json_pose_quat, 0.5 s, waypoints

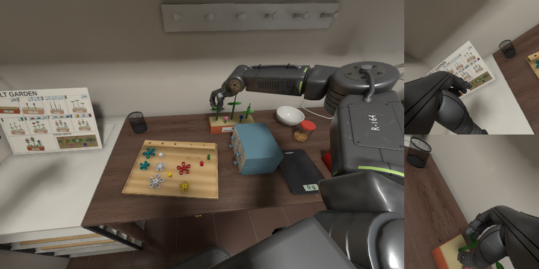R 631 -292 191, 0 -1 -100, 98 20 0, 27, tips 13 19 105, 20 59 105, 5 59 105, -8 34 56, -18 33 50. L 458 336 353, 0 0 -100, -100 0 0, 81, tips 13 10 103, 18 -89 104, 3 -90 105, -11 -90 102, -24 -88 86. Base. Head -21 46. Camera 128 -28 594, 65 -25 -72, -35 -93 0
{"right": {"position": [0.631, -0.292, 0.191], "rotation": [0.005, 0.632, 0.775, -0.002], "gripper": 0.027, "thumb": [0.013, 0.019, 0.105], "index": [0.020, 0.059, 0.105], "middle": [0.005, 0.059, 0.105], "ring": [-0.008, 0.034, 0.056], "little": [-0.018, 0.033, 0.050]}, "left": {"position": [0.458, 0.336, 0.353], "rotation": [0.001, 0.707, -0.707, 0.000], "gripper": 0.081, "thumb": [0.013, 0.010, 0.103], "index": [0.018, -0.089, 0.104], "middle": [0.003, -0.090, 0.105], "ring": [-0.011, -0.090, 0.102], "little": [-0.024, -0.088, 0.086]}, "base": [0.000, 0.000, 0.000], "head": [-0.363, 0.800]}

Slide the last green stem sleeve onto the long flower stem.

{"right": {"position": [0.490, -0.201, 0.059], "rotation": [0.001, 0.670, 0.742, -0.003], "little": [-0.017, 0.033, 0.050]}, "left": {"position": [0.459, 0.336, 0.353]}}
